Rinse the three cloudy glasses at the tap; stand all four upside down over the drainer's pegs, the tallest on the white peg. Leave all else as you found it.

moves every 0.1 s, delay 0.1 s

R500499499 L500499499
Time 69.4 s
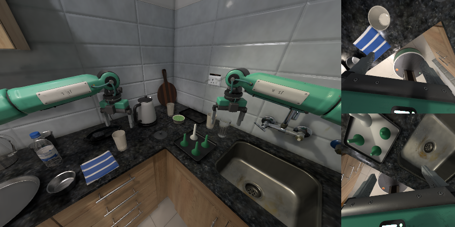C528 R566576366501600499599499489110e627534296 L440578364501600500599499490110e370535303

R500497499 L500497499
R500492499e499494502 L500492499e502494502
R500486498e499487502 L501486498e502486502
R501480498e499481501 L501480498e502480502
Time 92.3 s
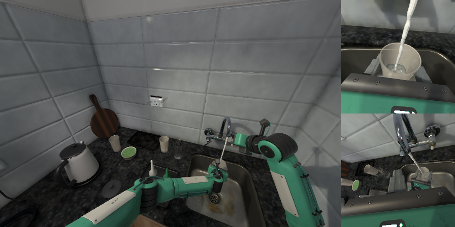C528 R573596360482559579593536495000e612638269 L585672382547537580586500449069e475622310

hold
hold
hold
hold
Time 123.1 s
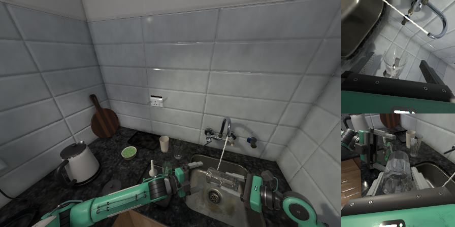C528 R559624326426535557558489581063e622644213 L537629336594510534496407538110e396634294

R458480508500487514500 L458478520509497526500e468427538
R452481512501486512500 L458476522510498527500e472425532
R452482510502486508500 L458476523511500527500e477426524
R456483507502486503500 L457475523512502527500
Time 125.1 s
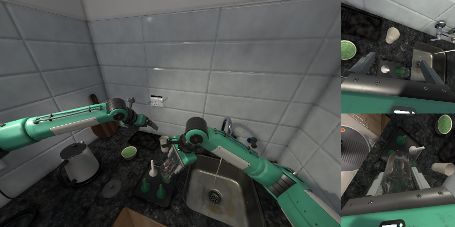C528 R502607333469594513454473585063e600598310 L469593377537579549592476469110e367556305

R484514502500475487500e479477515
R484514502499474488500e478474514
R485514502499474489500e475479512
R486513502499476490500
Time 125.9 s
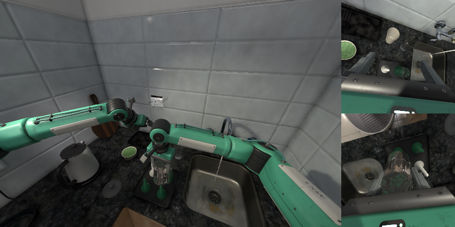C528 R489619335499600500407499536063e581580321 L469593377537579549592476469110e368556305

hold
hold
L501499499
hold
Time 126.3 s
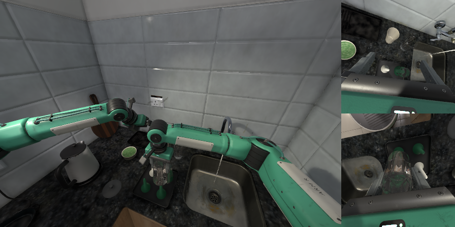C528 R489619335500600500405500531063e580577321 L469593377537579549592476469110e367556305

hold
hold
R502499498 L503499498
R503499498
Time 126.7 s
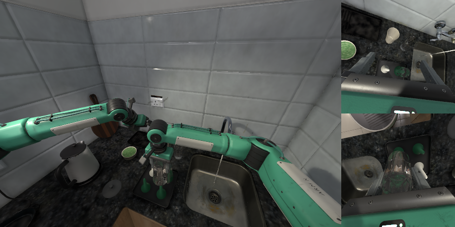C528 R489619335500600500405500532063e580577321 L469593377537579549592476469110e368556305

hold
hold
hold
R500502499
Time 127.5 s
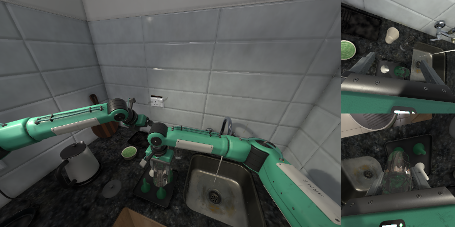C528 R489624335501600501405500532063e581579321 L469593377537579549592476469110e368556306

R499539498502500499500
R498540498503500500500
R499539498503500500500
R500533498502500499500
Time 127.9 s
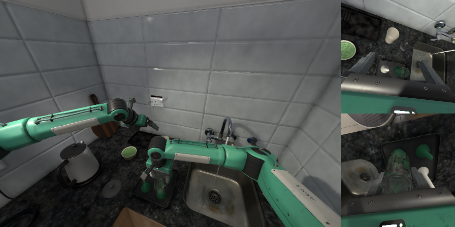C528 R488640335502600504405500532063e580588319 L469593377537579549592476469110e368556305

R500526498502500499500
R500518499
R501511499
R501505499
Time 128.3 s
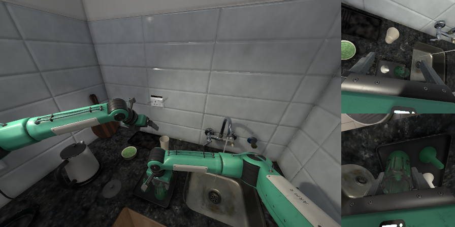C528 R488653335503600507405500532063e579594318 L469593377537579549592476469110e368556305

R501502499
hold
hold
hold
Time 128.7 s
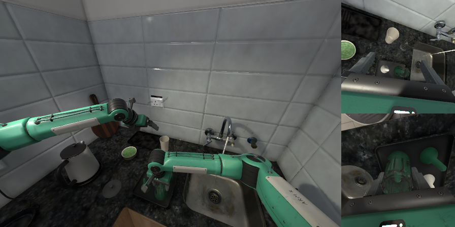C528 R488655335503600507405500532063e579595317 L469593377537579549592476469110e368556306

R501501499500500500513 L502503502502503500500
L503509506504506500500
R501500499 L505520513507510501500
R501497499 L507530519509514501500
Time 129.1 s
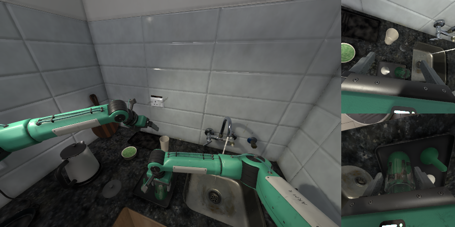C528 R488655335503600506405501532076e579595317 L470595378539578550591477464110e368557306

R501491499e501493502 L509538525511516501500
R501483499 L510544529512517501500
R501472500501500501500 L512547530511516501500e516523514
R502463502502500502500 L513548531510514501500e519522516
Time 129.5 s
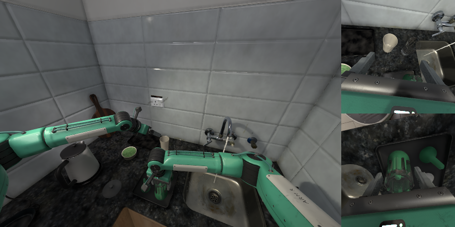C528 R488652335503600507405501532076e579592318 L473611389549571550580485442110e370566308

R504462509507500505500 L514547532510513501500e523522518
R507467517513499508500 L514545531509512501500
R510473527520499512500 L512538527507510500500
R512478533524499515500 L510530521506508499500
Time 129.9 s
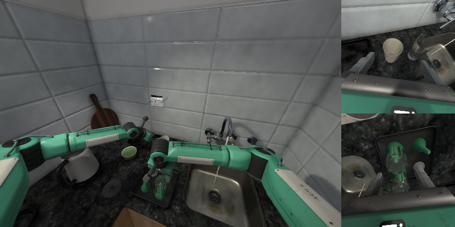C528 R489636340496598517405490531076e585585319 L479631403559565548566495425110e379575315

R514480536527498516500 L507520514505506499500
R514480536527498516500 L504512508503503500500
R514479536527499516500 L502505503501501500500
R515478535527499516500
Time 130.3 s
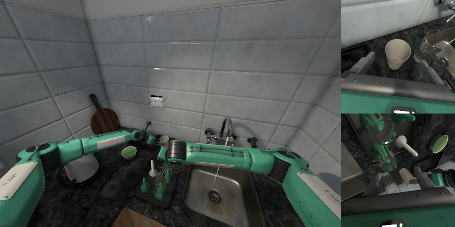C528 R494628355473582551411459519076e601586314 L481642410564562546558500419110e385584318

R519477534527500517500
R523474533526500517500
R529472532525502516500
R533470530524503516500
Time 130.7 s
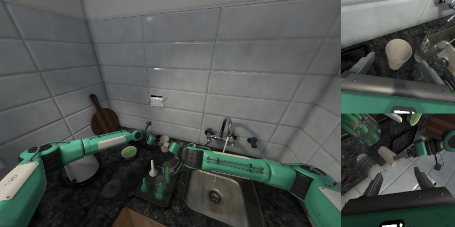C528 R501617371456548576424435497076e615594304 L481642410564561546558500419110e385585318

R538468528522504517500
R542466526521504517500
R545465525520505517500
R545466523518505516500
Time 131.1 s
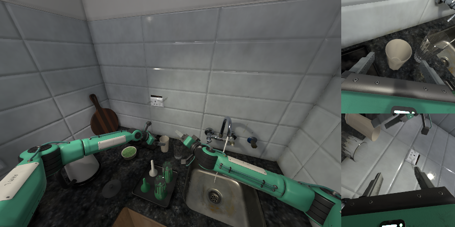C528 R516604384453509588442422477076e624607291 L481642410564562546558500419110e385585318

R540471519515505514500
R533477515512505511500
R522484510509503508500
R514490506506502505500
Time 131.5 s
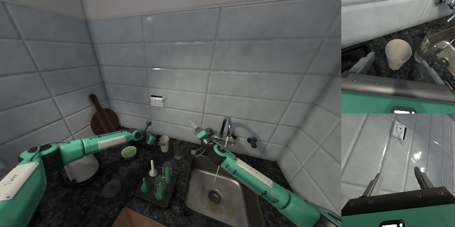C528 R533591392460480590456419462076e622621281 L481642410564562546558500419110e385585318

R507495502
hold
hold
hold
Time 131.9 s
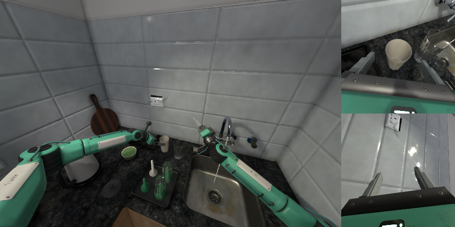C528 R537589394462474589458419459076e619626279 L481642410564562546558500419110e385585318

hold
R500499499
R499499499
hold
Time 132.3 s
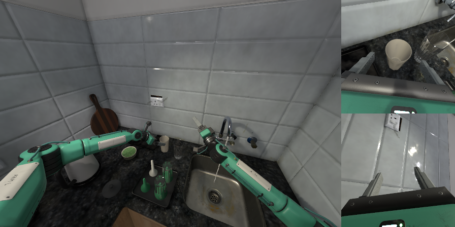C528 R537589394463474589459419459076e619626279 L481642410564562546558500419110e385585318

hold
hold
L503501500
L506504502
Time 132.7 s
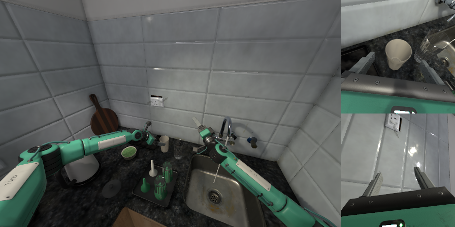C528 R536589394463474589458419459076e619626279 L481642410564562546558500419110e385585318

L511509506
L516513509
L520517511e527512511
L521518511e529513511
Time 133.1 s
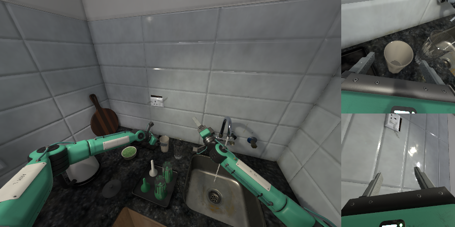C528 R536589394463474589458419459076e619626279 L485646413564562546558500419110e391588321

L518515510e527513509
L513512508501500500460
L508506504501500500460
L504502501500500500460
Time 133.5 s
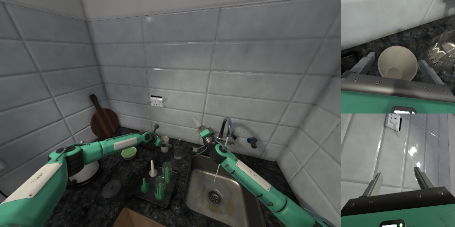C528 R536590394463474589459419459076e618626278 L493654418565561545558500418097e400593324

L501499500500500500475
R500499499
hold
L500496499
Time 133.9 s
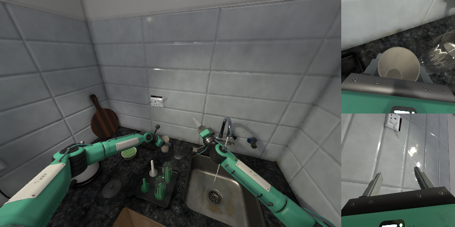C528 R536590394463474589459419459076e619627279 L494655419565561545558499418071e402594324

L500489498
L500479498
L499467497
L499459496e493477504
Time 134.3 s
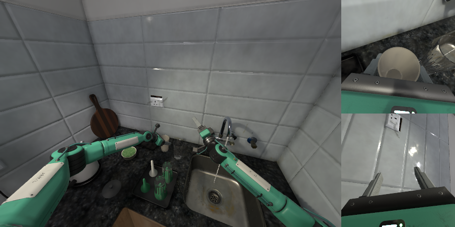C528 R536590394463474589459419459076e619626278 L494651418565561546558500418071e400592324

L500458497e494476504
L500463498
L500473498
L500483498
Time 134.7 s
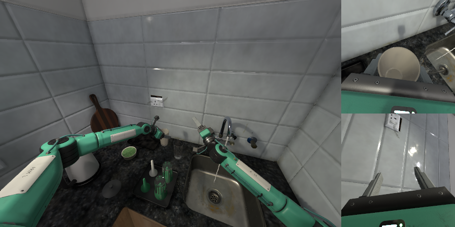C528 R536589394463474589459419459076e619626279 L493635418564562546558500418071e396581325

L500492498
hold
hold
L500498498
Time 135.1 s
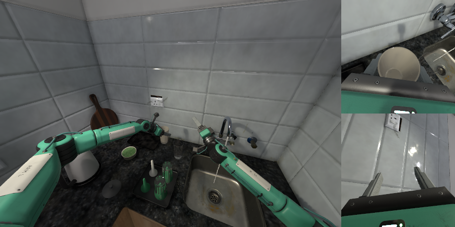C528 R536589394463474589459419459076e619626279 L493631418565561546558500418071e396579325

L501497497
L502495494
L505491489
L511485480500499500500
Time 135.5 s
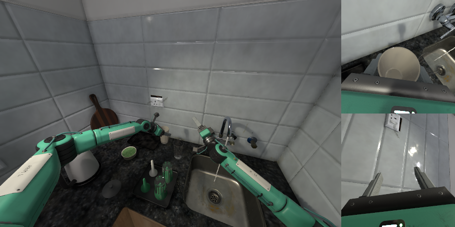C528 R536589394463474589459419459076e619626279 L494630417565561546558500418071e395579325

L516479470
L521473462500499500500
L523472458500498500500e498479501
L526477460499498500500
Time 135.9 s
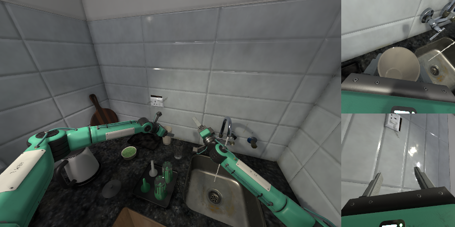C528 R536589394463474589459419459076e619626278 L499624408564561547559500419071e392572324

L527485463499497500500
L528496468499496500500
L529506473500496500500
L530516479500495500500
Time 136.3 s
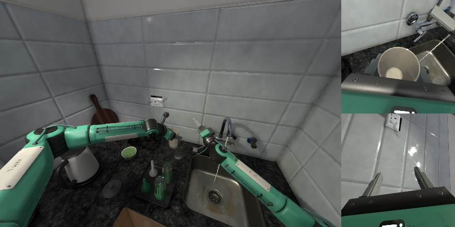C528 R536590395463474589459419459076e618627279 L511616392561562550563500423071e394570326

L532526482500493500500
L533534486500492500500e534534508
L534540489500492500500e538536506
L534542490500494500500e539537503
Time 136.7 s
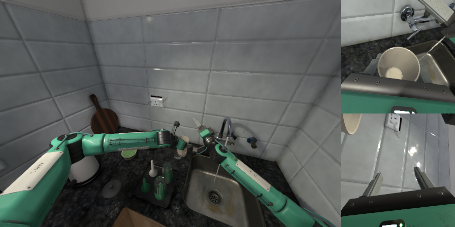C528 R536590394463474589459419459076e618626279 L525627384556562556571500429071e405582329

L535542489500495500500e540534501
L537541489e541532499
L539539488500501500500e541528497
L541537487500504500500e540525495
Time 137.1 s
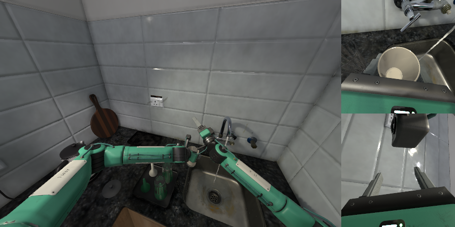C528 R536589394463474589459419459076e618626279 L540645381551561560576500435071e422596330

L542534487500507500500e540519495
L544531487500510500500e540513496
L545529488500512500500e542508496
L544526493500511500500e545503496
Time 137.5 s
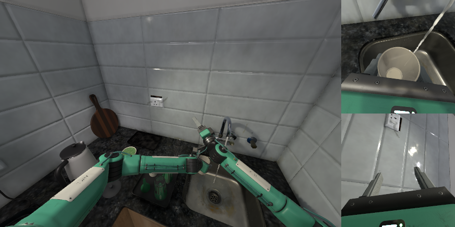C528 R536590394463474589459419459076e618626279 L559661376557561555569500428071e439605328

L543521499500509500500
L540516506500507500500
L535512512500505500500
L525505513
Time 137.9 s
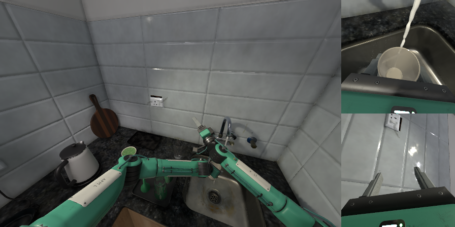C528 R536590394463474589459419459076e618626279 L578671375564562546559499419071e459606325

L514500510501500500500
L505498506
hold
hold
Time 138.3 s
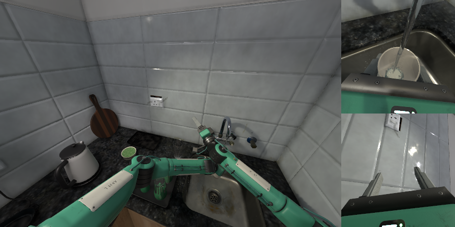C528 R536590394463474589459419459076e618626279 L586674380564562545558500418071e470604323

hold
hold
hold
L497498498
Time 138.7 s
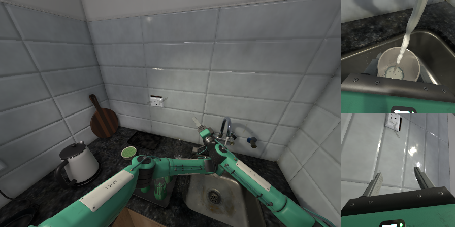C528 R536590394463474589459419459076e618626279 L587674380564561545558500418071e471604323

L496498498
hold
hold
hold
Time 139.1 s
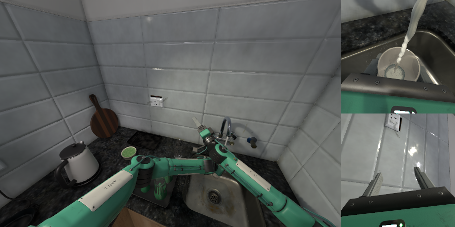C528 R536590394463474589459419459076e618626279 L586674380564561546558500418071e470605323

hold
hold
hold
hold
